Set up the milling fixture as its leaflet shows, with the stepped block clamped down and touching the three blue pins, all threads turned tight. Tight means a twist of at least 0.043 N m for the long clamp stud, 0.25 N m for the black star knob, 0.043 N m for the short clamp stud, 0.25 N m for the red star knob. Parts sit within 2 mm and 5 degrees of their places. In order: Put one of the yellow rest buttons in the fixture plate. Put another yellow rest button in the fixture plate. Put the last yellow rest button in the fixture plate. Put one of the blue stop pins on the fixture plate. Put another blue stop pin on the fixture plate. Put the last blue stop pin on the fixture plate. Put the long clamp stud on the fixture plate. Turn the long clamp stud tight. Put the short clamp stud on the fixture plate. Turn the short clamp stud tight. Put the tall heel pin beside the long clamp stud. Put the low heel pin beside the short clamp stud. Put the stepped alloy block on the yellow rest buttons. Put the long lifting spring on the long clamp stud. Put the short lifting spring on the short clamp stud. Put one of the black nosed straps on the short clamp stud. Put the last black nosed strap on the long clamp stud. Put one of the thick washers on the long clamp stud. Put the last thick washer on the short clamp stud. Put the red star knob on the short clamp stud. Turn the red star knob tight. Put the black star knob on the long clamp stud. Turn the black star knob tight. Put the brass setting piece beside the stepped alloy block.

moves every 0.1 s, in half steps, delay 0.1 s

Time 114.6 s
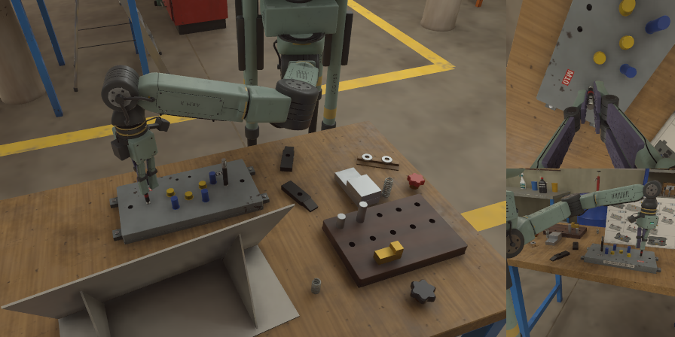C540 R433661427500600501564501423008e518623448

R501502497500544500500
R501502497499516498500
hold
hold
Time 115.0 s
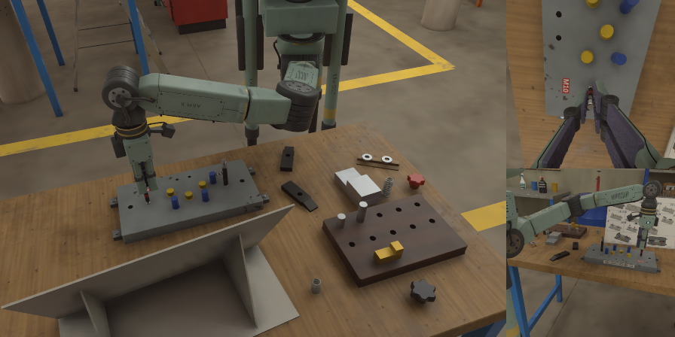C540 R433661427500600500541500409008e518624447

R499502498500498500510
R499502498500498500509
hold
hold
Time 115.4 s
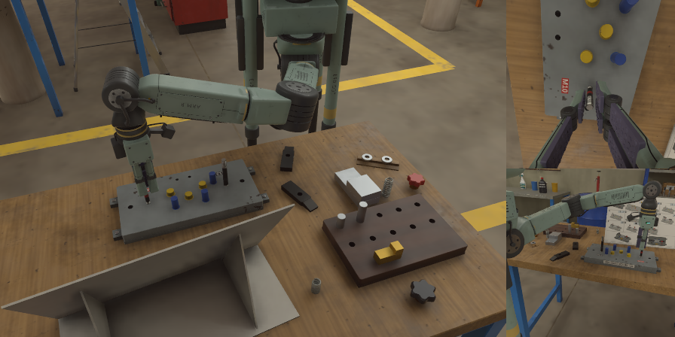C540 R433661426500600500541500409017e518624447

R501500502500494500500
R499498503500466500500e502482504
R497496503500434500500e506464508
R497496503500404500500
